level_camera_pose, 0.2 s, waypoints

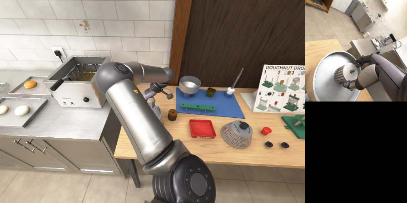R -31 494 452, 0 100 0, -98 0 -19, 54, tips 13 7 105, 20 75 106, 5 73 105, -8 34 55. Base. Head -61 45. Camera 647, 0 71 71, 100 0 0
R492624363500600500402500481054t500500500i500500500m500500500r500500500 B500500500 E500500

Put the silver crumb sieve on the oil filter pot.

R503616361500600500406500466054t500498500i500499500
